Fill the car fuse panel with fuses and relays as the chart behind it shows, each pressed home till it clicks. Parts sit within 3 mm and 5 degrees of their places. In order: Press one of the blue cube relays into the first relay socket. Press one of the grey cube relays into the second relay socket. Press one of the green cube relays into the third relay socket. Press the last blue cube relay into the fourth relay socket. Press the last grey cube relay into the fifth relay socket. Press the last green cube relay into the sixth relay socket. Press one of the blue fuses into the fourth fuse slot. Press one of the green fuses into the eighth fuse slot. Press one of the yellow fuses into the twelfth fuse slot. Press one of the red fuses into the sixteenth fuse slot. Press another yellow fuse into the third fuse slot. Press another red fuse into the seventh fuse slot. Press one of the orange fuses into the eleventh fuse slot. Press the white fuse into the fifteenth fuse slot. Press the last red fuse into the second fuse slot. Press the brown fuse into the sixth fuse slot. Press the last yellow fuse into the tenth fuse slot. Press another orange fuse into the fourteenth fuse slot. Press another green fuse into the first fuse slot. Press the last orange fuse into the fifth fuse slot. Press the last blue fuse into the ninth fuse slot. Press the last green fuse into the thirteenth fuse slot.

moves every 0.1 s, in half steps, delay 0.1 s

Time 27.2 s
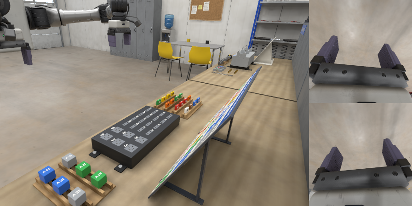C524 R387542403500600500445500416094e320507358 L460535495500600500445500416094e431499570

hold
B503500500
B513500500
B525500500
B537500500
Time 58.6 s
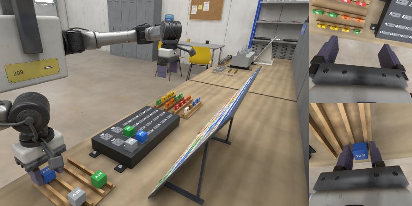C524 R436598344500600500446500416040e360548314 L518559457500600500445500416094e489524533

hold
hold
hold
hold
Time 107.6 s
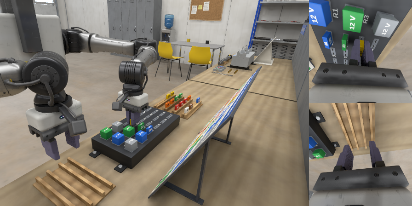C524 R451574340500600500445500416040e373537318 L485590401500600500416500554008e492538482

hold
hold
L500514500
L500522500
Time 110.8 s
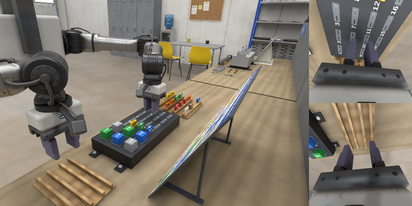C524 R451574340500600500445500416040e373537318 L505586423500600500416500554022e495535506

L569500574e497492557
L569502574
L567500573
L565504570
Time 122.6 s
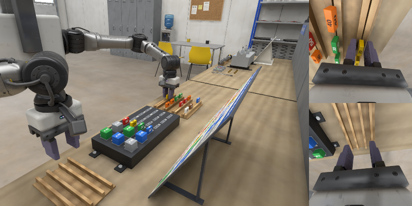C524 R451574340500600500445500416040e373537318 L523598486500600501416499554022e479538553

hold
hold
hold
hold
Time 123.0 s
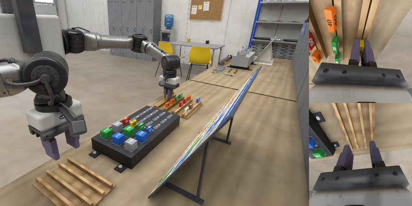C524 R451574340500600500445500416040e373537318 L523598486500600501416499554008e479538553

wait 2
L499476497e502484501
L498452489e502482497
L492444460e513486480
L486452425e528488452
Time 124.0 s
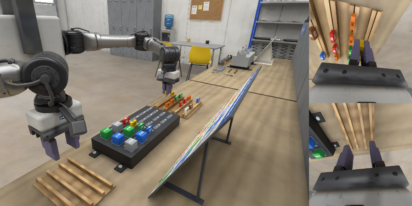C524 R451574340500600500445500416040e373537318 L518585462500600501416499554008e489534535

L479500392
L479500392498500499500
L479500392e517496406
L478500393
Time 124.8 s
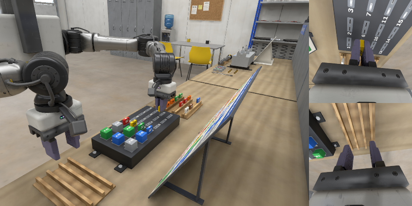C524 R451574340500600500445500416040e373537318 L509585415500600500416499554008e494535493

L484512428
L490518456e492504457
L497512482
hold
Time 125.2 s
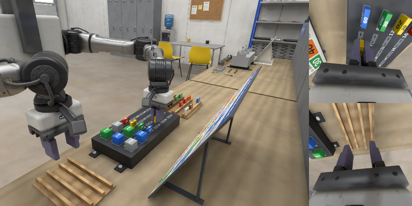C524 R451574340500600500445500416040e373537318 L507588402500600500416500554008e492536482

L500500500
hold
hold
hold
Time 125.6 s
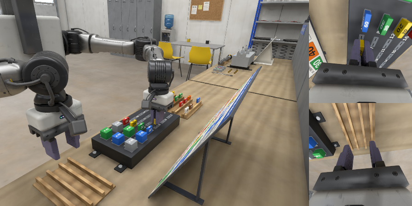C524 R451574340500600500445500416040e373537318 L507588402500600500416500554008e492536482

hold
L500502500
L500506500
L500508500
L500512500
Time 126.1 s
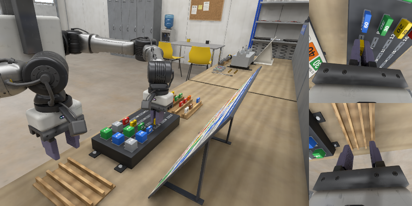C524 R451574340500600500445500416040e373537318 L507589402500600500416500554008e492537482

L500514500
hold
hold
hold
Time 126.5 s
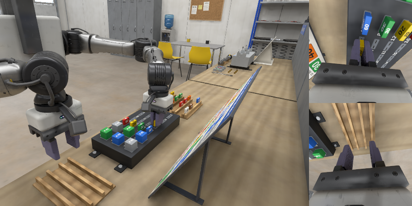C524 R451574340500600500445500416040e373537318 L507590402500600500416500554008e492538482

L499518502
L499526502
L499530502
L499536502
L499532502
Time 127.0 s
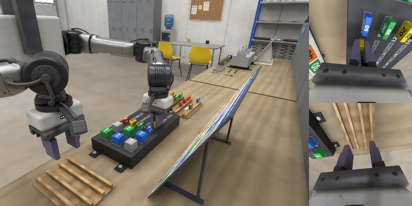C524 R452574340500600500445500416040e373537318 L507592402500600500416500554008e492539482

hold
hold
L499516502
L499504502
L499500502
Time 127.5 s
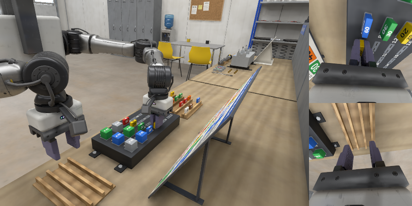C524 R451574340500600500445500416040e373538318 L507592402500600500416500554008e492539482

L500496500
hold
hold
L500496500500500500514
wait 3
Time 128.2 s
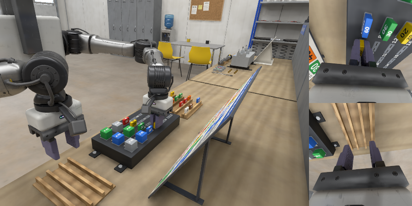C524 R451574340500600500445500416040e373537318 L507592402500600500416500554008e492539482

hold
hold
hold
hold
hold
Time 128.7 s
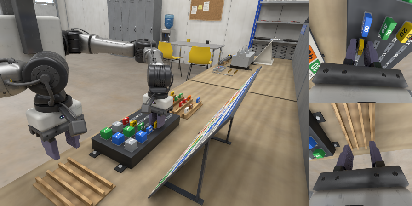C524 R451574340500600500445500416040e373537318 L507592402500600500416500554022e492539482

hold
L501482506
L506464516
L524468544e509476541
L538484571
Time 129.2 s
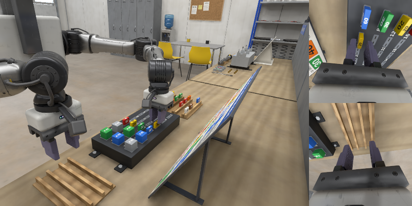C524 R451574340500600500445500416040e373537318 L509587406500600500416500555022e493536486

L545494586
L546498588
L548500589
L548500589e498498577
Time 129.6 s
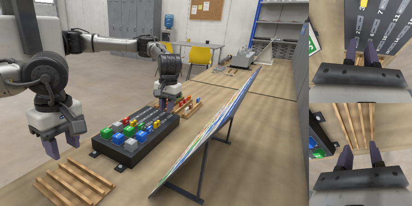C524 R451574340500600500445500416040e373537318 L520586427500600500416500554022e495535503

L548502589e497496569
Re500504500 L548502589e494494565
L546502588
L545500590
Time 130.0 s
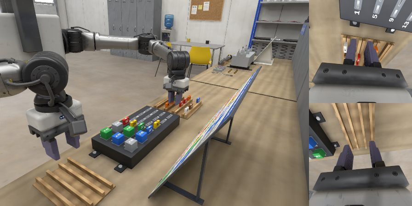C524 R451574340500600500445500416040e373538318 L529586445500600500416500554022e493535518

L544504584
L540514575
L527520550
L515524529
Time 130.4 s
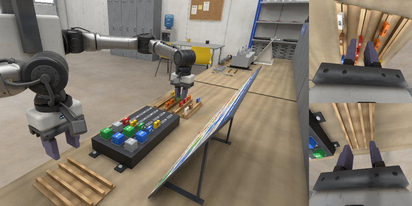C524 R451574340500600500445500416040e373537318 L537588460500600500416500554022e491536528

L507516511
hold
hold
hold
hold
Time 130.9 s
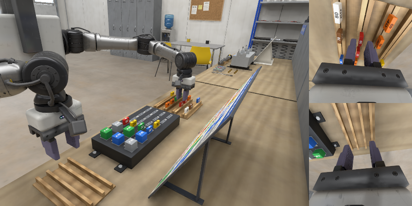C524 R451574340500600500445500416040e373537318 L538590462500600500416500554022e491537529

L498512499
L498526499500502500500
L500536500e502510494
L500538500e502510494
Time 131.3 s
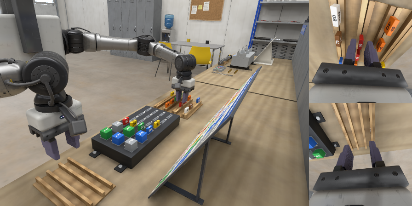C524 R451574340500600500445500416040e373537318 L537595462500600500417500555022e491539528

L500526500e499508497
Le501504498
hold
hold
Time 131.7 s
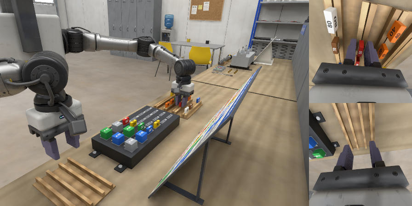C524 R451574340500600500445500416040e373538318 L537599462500600500417500555022e491540528

hold
hold
L500500500500500500478
hold
hold
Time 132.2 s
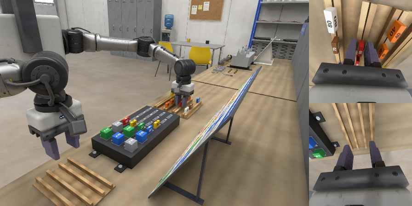C524 R451574340500600500445500416040e373537318 L537598462500600500417500555017e491539528

hold
hold
hold
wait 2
L498478499
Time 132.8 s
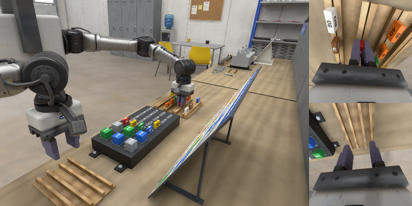C524 R451574340500600500445500416040e373537318 L537598462500600500417500555008e491539528

L495456492
L480446471
L462450445
L448464425e510480461
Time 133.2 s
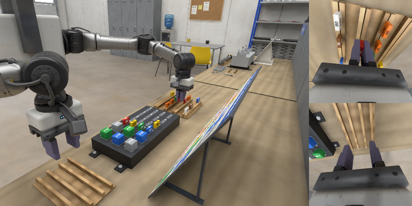C524 R451574340500600500445500416040e373537318 L532587454500600500417500555008e492536526

L441480418
L441490418500498500500
L440496415
L440500415
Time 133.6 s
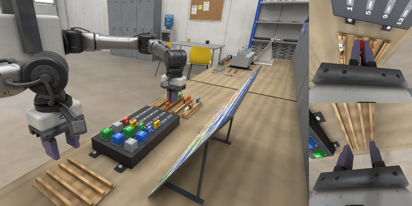C524 R451574340500600500445500416040e373537318 L521585437500600500416500554008e494535514

L440500415
L441500418e502498433
L441500418e500492429
L443502419
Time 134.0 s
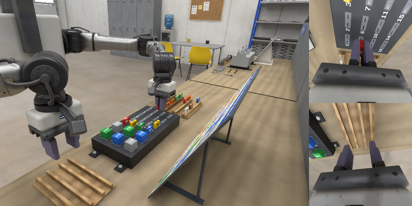C524 R451574340500600500445500416040e373537318 L508585419500600500416500554008e495534499

L447506426
L462512445
L478518467
L491514487
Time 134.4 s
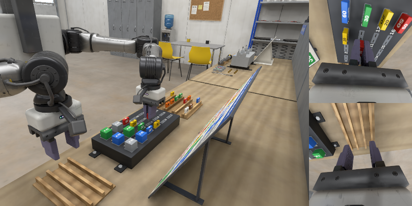C524 R451574340500600500445500416040e373537318 L499588407500600500416500554008e493536488

hold
hold
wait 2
L502502501
L502506501
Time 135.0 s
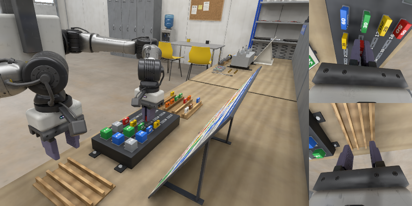C524 R451574340500600500445500416040e373537318 L499588406500600500416500554008e493537488

L500510500
L500512500
L500514500
hold
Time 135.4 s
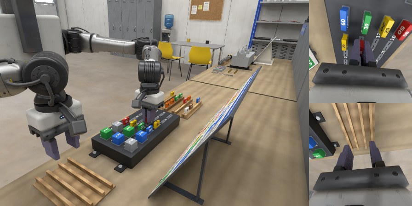C524 R451574340500600500445500416040e373537318 L499590406500600500416500554008e493538488

hold
hold
L500516500
L500526500
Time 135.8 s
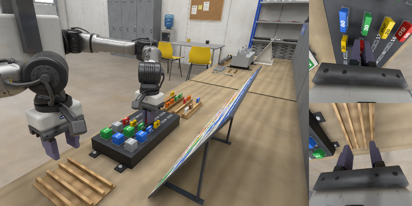C524 R451574340500600500445500416040e373537318 L499591406500600500416500554008e493538487

L499530502
L499532502
L499528502
hold
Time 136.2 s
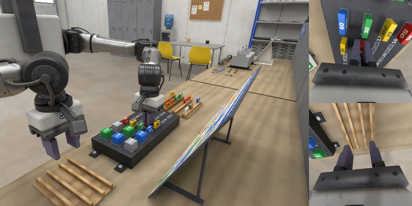C524 R452574340500600500445500416040e373537318 L499592406500600500416500554008e493539487

hold
L499516502
L499504502
L499500502
L500496500
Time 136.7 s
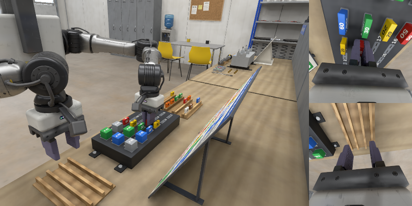C524 R451574340500600500445500416040e373538318 L499592406500600500416500554008e493539487

hold
hold
L500496500500500500514
hold
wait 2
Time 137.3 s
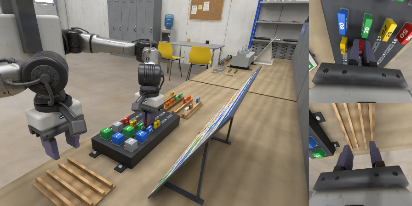C524 R451574340500600500445500416040e373537318 L499592406500600500416500554019e493539487

hold
hold
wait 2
L503482507
L506464516e504476517
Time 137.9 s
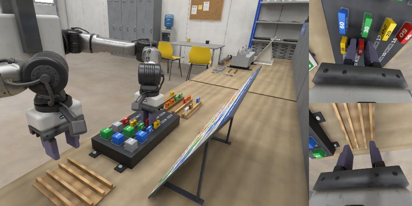C524 R451574340500600500445500416040e373537318 L499592406500600500416500554022e493538488

L519468545e507474545
L532484573
L538496590
L538498593
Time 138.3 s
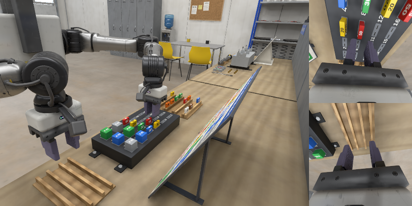C524 R451574340500600500445500416040e373537318 L505586420500600500416500554022e495535501

L538502593
L538500593
L538500593e489492581
L536502592
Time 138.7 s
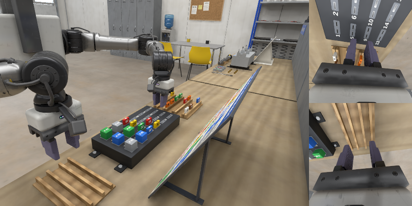C524 R451574340500600500445500416040e373537318 L512586438500600500416500554022e493535520

L537506587
L532512577
L522520554
L514524530
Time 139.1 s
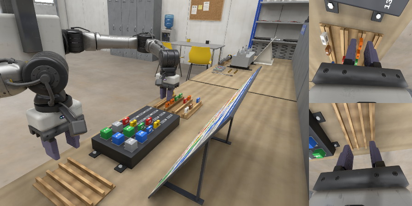C524 R451574340500600500445500416040e373537318 L519588456500600500416500554022e489535533

L507516511
hold
L500500500
hold
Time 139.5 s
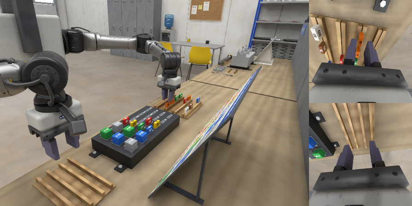C524 R451574340500600500445500416040e373537318 L520590459500600500416500554022e489536534

L500502500
L500512500
L500524500500502500500
L498536499
L498538499
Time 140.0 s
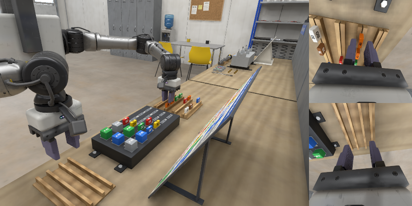C524 R451574340500600500445500416040e373537318 L520594459500600500417500555022e489538533

L500524500
L502508501
hold
L500500500
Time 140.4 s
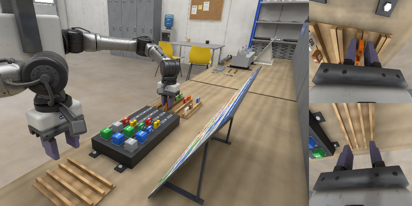C524 R451574340500600500445500416040e373537318 L520598459500600500417500555022e489540533

L498500499500500500478
hold
hold
hold
